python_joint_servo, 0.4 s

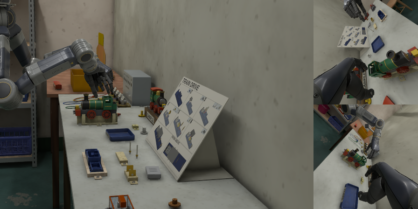R joints 65 37 -55 99 77 -88 -70, 469 -218 203, 30 14 -94, 21 96 21, 32, tips 14 14 124, 15 79 125, 6 43 74, -10 40 66, -21 39 60. L joints 28 35 -50 90 45 -68 -52, 553 61 157, 38 4 -93, -29 95 -8, 60, tips 14 -9 124, 23 -84 125, 6 -84 125, -10 -41 61, -22 -40 55. Torso joints 652. Base. Camera 256 -1803 517, 28 94 -22, 96 -27 5
right.servo_j([1.141, 0.651, -0.966, 1.726, 1.344, -1.529, -1.227])
right.gripper.move(0.032)
right.move_thumb(0.014, 0.014, 0.124)
right.move_index(0.015, 0.079, 0.125)
right.move_middle(0.006, 0.043, 0.074)
right.move_ring(-0.010, 0.040, 0.066)
right.move_little(-0.021, 0.039, 0.060)
left.servo_j([0.489, 0.611, -0.868, 1.571, 0.778, -1.194, -0.914])
left.gripper.move(0.060)
left.move_thumb(0.014, -0.009, 0.124)
left.move_index(0.023, -0.084, 0.125)
left.move_middle(0.006, -0.084, 0.125)
left.move_ring(-0.010, -0.041, 0.061)
left.move_little(-0.022, -0.040, 0.055)
torso.move(0.652)
base.move(0.000, 0.000, 0.000)

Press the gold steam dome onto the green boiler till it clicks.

right.servo_j([1.142, 0.648, -0.968, 1.724, 1.342, -1.527, -1.231])
right.move_thumb(0.014, 0.015, 0.124)
left.servo_j([0.605, 0.566, -0.802, 1.580, 0.587, -1.225, -0.628])
left.move_thumb(0.015, -0.009, 0.124)
left.move_index(0.023, -0.085, 0.125)
left.move_middle(0.006, -0.085, 0.125)
left.move_ring(-0.010, -0.041, 0.064)
left.move_little(-0.021, -0.040, 0.059)
torso.move(0.653)
